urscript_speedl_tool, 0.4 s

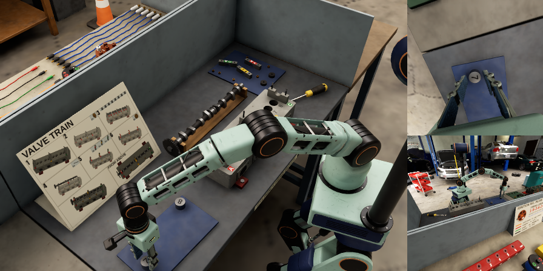R -166 1089 566, 1 100 0, -80 1 61, 46. Base. Camera 1140, 0 72 70, 100 0 0

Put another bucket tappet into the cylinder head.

speedl(in_tool([0.000, -0.002, 0.007, 0.00, 0.00, 0.00]), a=5)
rq_move(171)
set_base([0.000, 0.000, 0.000])
